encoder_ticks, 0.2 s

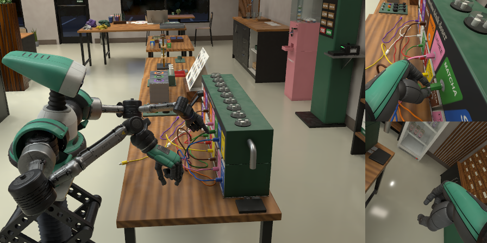R joints 99 83 -69 123 73 -83 48, 469 -327 267, 2 0 -100, 99 -17 2, 14, tips 15 27 124, 15 67 125, 7 43 74, -10 40 66, -21 39 59. L joints 80 34 -62 89 28 -108 150, 649 234 206, 66 -6 -75, 14 -97 20, 0, tips 10 -40 124, 16 -56 127, 7 -45 63, -10 -43 56, -22 -42 51. Torso joints 226. Base. Camera 468 -1384 875, 4 93 -36, 100 -5 -2
3171,2994,1258,3443,2879,1107,2599,14,15,27,124,15,67,125,7,43,74,-10,40,66,-21,39,59,2960,2431,1342,3059,2365,814,3755,0,10,-40,124,16,-56,127,7,-45,63,-10,-43,56,-22,-42,51,226,0,0,2048

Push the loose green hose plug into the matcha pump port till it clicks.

3168,2987,1255,3431,2876,1110,2595,14,15,26,124,15,67,125,6,43,73,-10,40,66,-21,39,60,2967,2416,1339,3025,2358,844,3743,0,18,-65,113,22,-25,113,7,-45,63,-10,-43,56,-22,-41,51,226,0,0,2047
